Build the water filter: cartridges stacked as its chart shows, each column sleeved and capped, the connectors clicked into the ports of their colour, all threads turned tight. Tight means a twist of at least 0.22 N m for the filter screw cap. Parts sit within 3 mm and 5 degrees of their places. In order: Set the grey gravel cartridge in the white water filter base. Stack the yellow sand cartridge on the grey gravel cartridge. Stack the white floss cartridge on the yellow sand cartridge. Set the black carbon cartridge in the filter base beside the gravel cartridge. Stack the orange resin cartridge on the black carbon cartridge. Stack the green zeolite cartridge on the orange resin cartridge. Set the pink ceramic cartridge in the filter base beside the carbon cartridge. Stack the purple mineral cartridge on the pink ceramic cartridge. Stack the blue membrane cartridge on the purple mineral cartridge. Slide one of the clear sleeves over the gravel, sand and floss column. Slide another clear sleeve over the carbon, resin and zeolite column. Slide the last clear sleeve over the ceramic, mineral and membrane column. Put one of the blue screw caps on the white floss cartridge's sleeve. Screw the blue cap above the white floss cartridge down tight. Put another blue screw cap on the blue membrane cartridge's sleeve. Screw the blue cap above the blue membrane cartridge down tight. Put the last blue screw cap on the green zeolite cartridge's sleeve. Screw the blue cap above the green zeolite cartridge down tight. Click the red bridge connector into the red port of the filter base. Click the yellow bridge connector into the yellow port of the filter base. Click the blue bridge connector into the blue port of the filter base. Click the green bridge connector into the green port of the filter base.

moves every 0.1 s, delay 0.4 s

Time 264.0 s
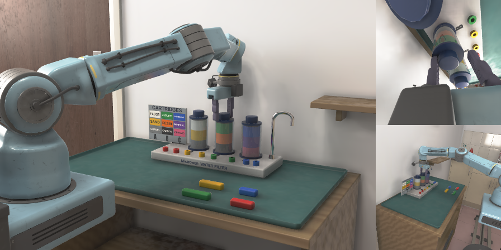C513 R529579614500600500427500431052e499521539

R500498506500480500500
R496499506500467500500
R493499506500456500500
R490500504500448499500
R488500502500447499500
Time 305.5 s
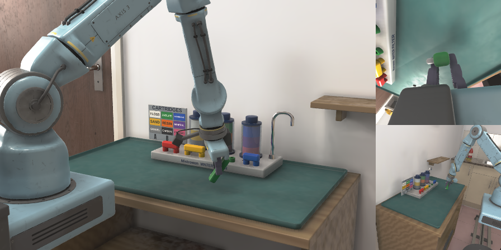C513 R518601554517596521519518404019e487476520

R505511507500494487500
R502514501
R501512499
R500507500
R499504500
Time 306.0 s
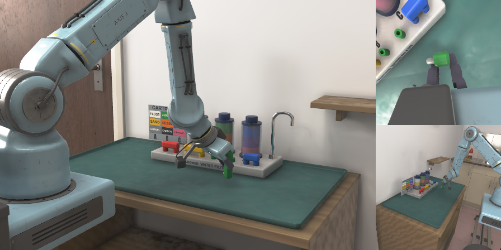C513 R524601562555578530548499412019e483481531

hold
hold
R500502500500500501517
R500501500
hold
R500499500
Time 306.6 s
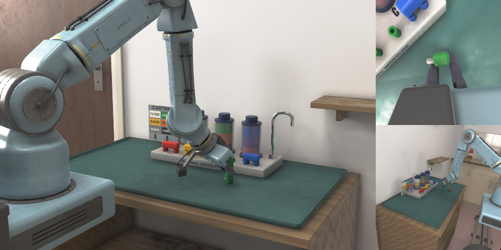C513 R525605562557576530548499412019e485486534

hold
hold
hold
hold
R496497502500500500497
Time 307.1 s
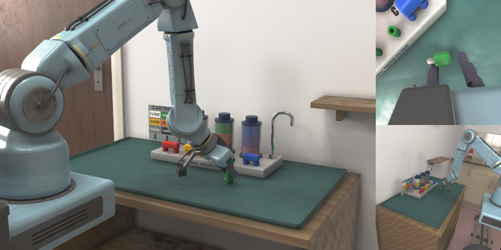C513 R525605562556577530548499412036e485486534

R491492503
R485484498
R484477492501502503500
R489478490503507512500
R497483491506512521500
R505489493508515528500
R508492494509517532500
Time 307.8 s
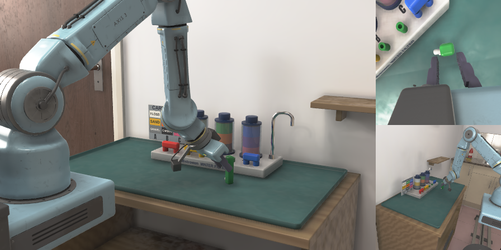C513 R520600562556577530548499412033e481482534

R510493495510519534500
R511493495511520536500
R511496495511521537500
R511499496511520537500
R511502497511520537500
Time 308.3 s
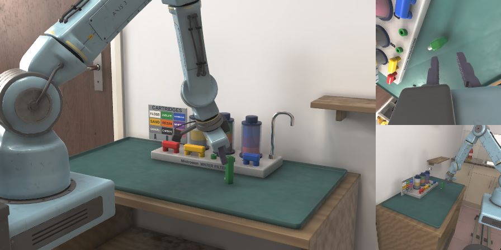C513 R520593558525592531517527405033e485472516

R513505496511521537500
R513509496511520536500
R513511497512520536500
R513512497511520535500
R512512497510518532500
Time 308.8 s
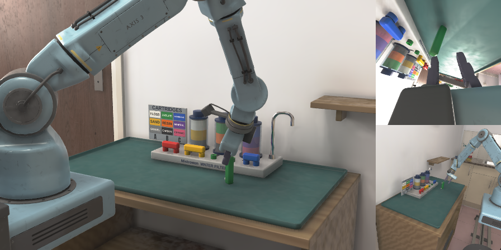C513 R526592556478585548458536417033e502481497

R508511502508514525500
R502511508506510518500
R498509511503506509500
R497507508501502503500
R497503505
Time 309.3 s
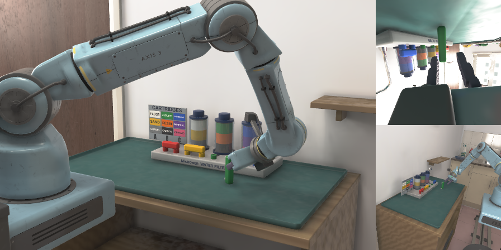C513 R533598554456551574417509445033e517504485

R498502503
R499501502
hold
hold
hold
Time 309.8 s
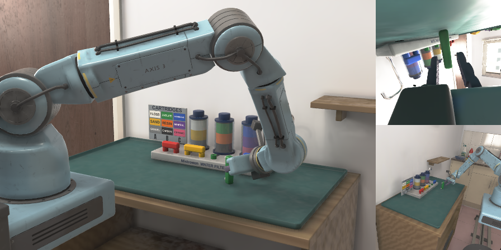C513 R532601559456542579413500451033e520513484

R497503505
R495506510500501500500
R493508514
R493507513
R492504508
R493502501
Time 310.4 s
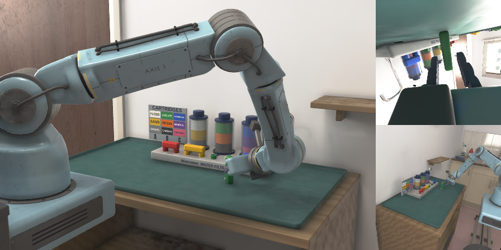C513 R531602560456542579413500451033e520514485

R496500499
hold
R499500500
R500500499500500500476
R500500499
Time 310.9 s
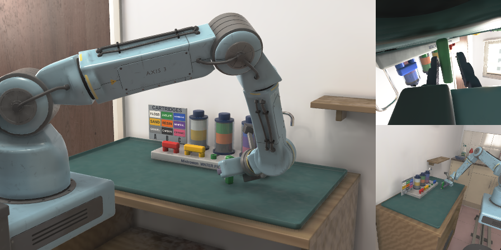C513 R527605564457542580412500452033e520515488

hold
hold
hold
hold
hold
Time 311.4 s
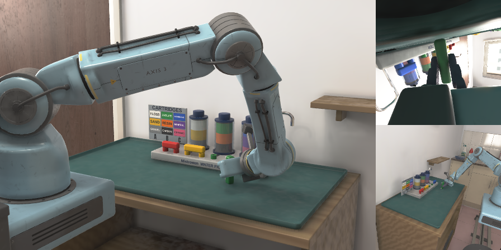C513 R527605564457542580412500452018e520515488

hold
R500493500
R500484501
R499476502497499497500
R497474504493497494500
R495480510486495487500
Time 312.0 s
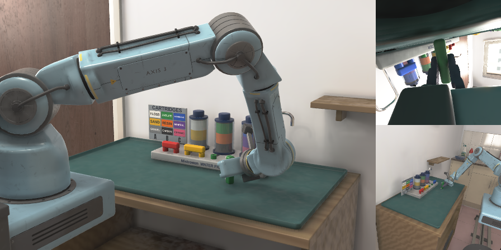C513 R527604564457542579412500452017e520515488

R494491514478492480500
R494498517473490476500e461458557
R494501517472490474500e459467555
R495502516472490473500e458475552
R496501515473491474500e457483553
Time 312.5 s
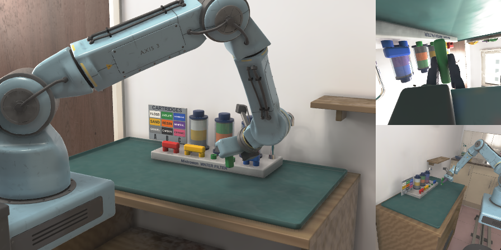C513 R525594567460560570415505447017e514500493

R497500516474491475500e453489556
R497500516474491476500e451497556
R497499516474491475500e449504556
R498498515474491475500e449511552
R501499518477492478500e457520546
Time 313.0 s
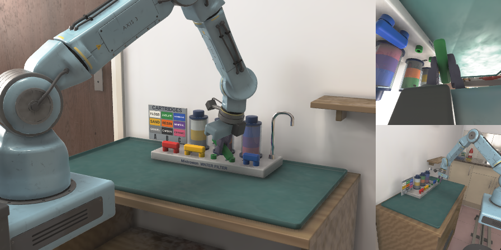C513 R523594575489596524431510428017e493484522

R506504522482494483500e470528538
R509509521490497490500e485529527
R508512515496499496500e497523516
R505511509e503515507
R503508504
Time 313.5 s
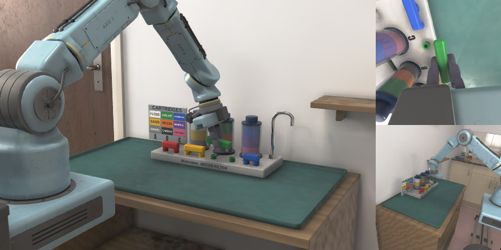C513 R522593585529594482447501415017e468487549

R501505501
R500502500
R500502499
hold
hold
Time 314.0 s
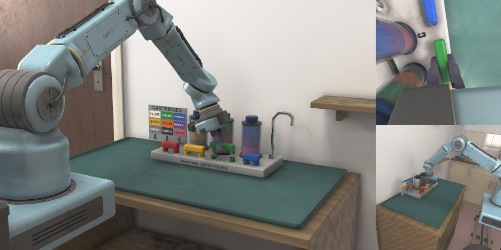C513 R525598590535591477448498414017e465498557

hold
R501502501
R502504502500499499500
R502505502
R501505502
R501506502
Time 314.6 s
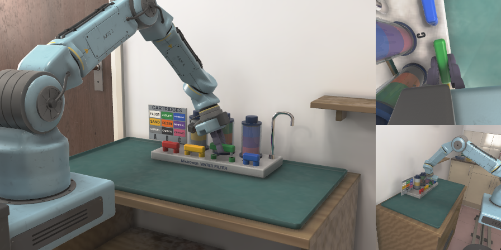C513 R525598590535591477448499414017e465498557

R500506501
R500510500
R500513500
R500517500
R500520500
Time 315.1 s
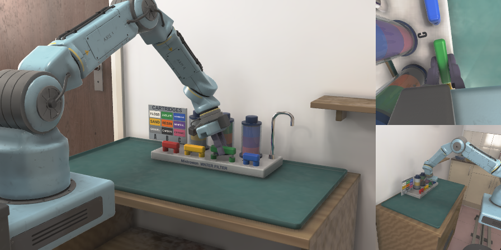C513 R526601591536591477449499414017e465500558

hold
R500520500
hold
hold
R500515500
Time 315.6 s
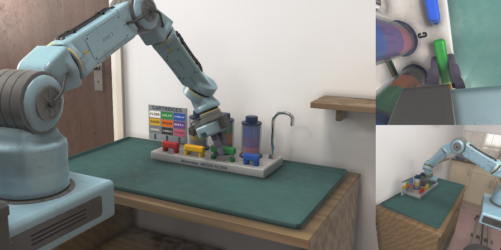C513 R526601591536590477449499414017e465501558

R500511500
R500506500
R500501500
R500498500
R500495500
R500494500
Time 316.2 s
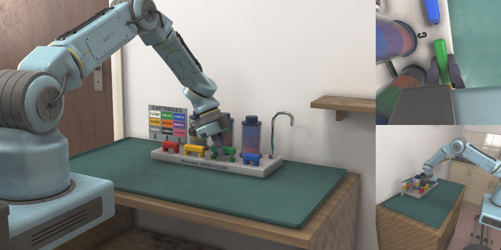C513 R526601591536590477449499414017e465501559

hold
R500499500
R500499500
hold
hold
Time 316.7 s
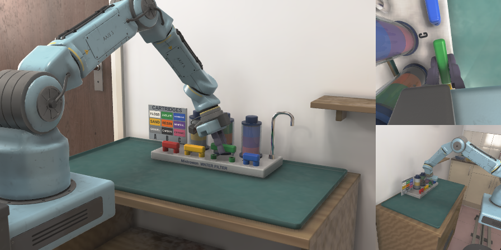C513 R526599591536591478449499414017e465499558

hold
R499503501500500499500
R499505501
R499506501
R500506501
R500508501
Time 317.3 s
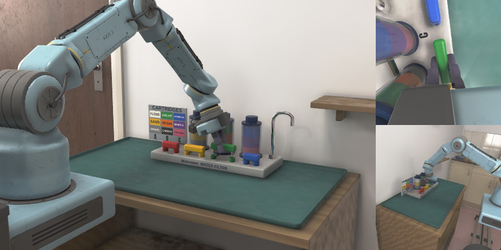C513 R526599591536591478449499414017e465499558

R500509500
R500510499
R500509499
R500508499500500500500
hold
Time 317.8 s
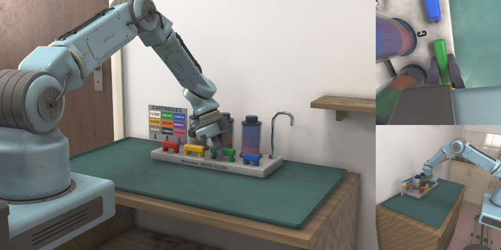C513 R526603592537590478449499414017e465502559

hold
R500503500
R500499500
R500498500
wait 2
R500499500500500500513
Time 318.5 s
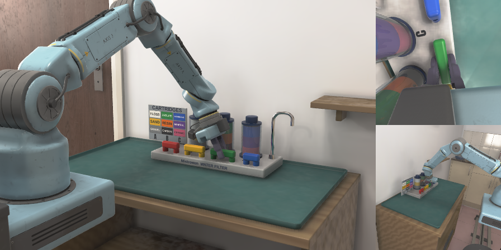C513 R526603592537590478449500414017e465503559

R500500500
hold
hold
hold
hold
hold
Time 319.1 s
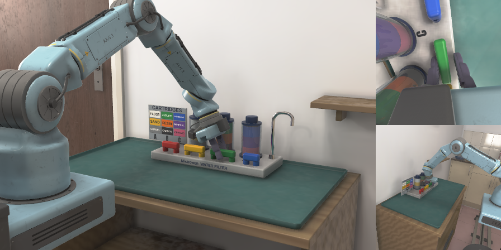C513 R526603592537590478449500414030e465502559

R497495502
R495488504
R492480506
R490476505500500500540
R488473503500500500540
R486472497500500500540
R485473486500500500531
R484472476e488465482
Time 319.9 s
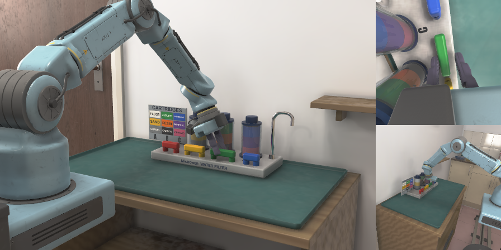C513 R524599593537590478449500414030e463499559

R484469475e488464479
R486466478
R488466480
R489467480
R491474485
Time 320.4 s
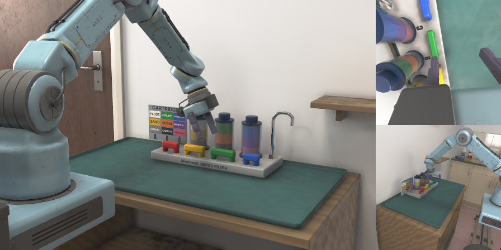C513 R516584588537590478449500414072e456485553

R494482490
R497490495
R499495497
R499498498
hold
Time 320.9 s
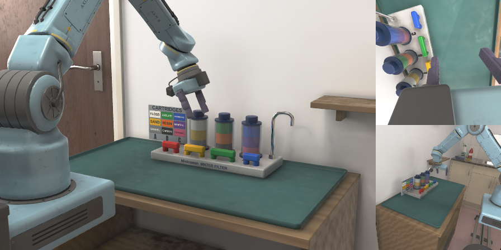C513 R510567578537590479449500414072e449469542

R500499500
hold
hold
hold
hold
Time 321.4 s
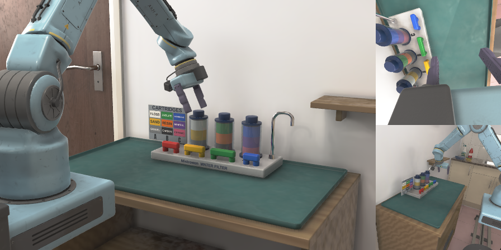C513 R509564576537590478449500414072e448466539

hold
hold
hold
hold
hold
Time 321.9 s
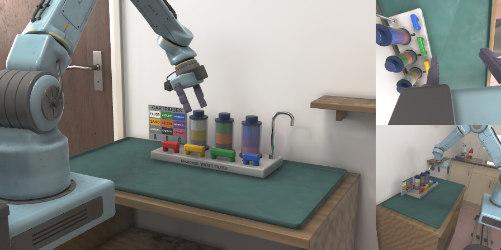C513 R509564576537590478449500414072e448466539

hold
hold
hold
hold
hold
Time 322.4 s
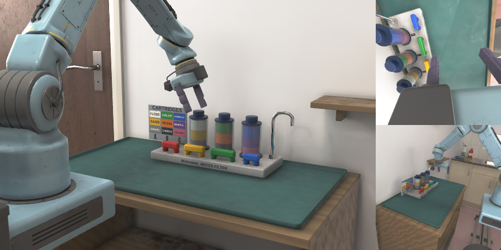C513 R509564576537590478449500414072e448466539

done
